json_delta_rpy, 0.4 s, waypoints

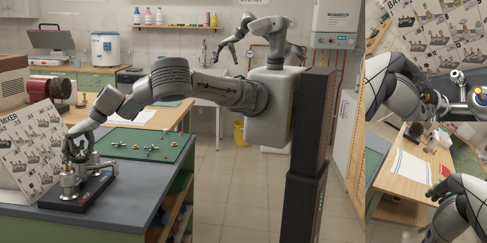R 445 -400 1238, 0 0 -100, 100 0 0, 104, tips 9 -10 133, 25 112 135, 7 113 135, -11 113 131. L 531 567 996, -1 0 -100, -66 -75 1, 26, tips 15 -29 134, 26 -70 135, 7 -74 135, -11 -44 66. Base. Camera -352 1360 1464, 49 -82 -28, -85 -52 2

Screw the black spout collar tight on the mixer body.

{"right": {"position": {"x": 0.4, "y": -0.2, "z": -0.2}}, "left": {"position": {"x": -1.3, "y": -0.7, "z": 0.0}, "rotation": {"roll": -0.1, "pitch": -0.3, "yaw": -43.8}, "grip": 0.11, "thumb": {"thumb_x": 2.9, "thumb_y": -33.6, "thumb_z": -13.8}, "index": {"index_x": -2.6, "index_y": 16.6, "index_z": -5.6}, "middle": {"middle_x": -0.7, "middle_y": 17.0, "middle_z": -6.8}, "ring": {"ring_x": 0.0, "ring_y": -1.3, "ring_z": -4.9}}}
